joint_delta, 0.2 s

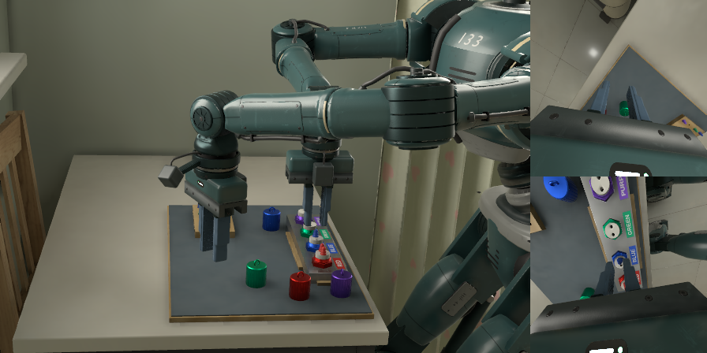R joints 85 12 -99 106 -97 82 6, 347 23 86, -1 0 -100, -100 1 1, 17. L joints 94 36 -105 80 -84 79 -113, 541 210 116, 0 0 -100, 41 -91 0, 31. Torso joints 352. Base. Camera 625 1305 622, -13 -93 -33, -99 12 5

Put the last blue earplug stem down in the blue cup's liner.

R520532518504525514468505 L500499500499500500500500
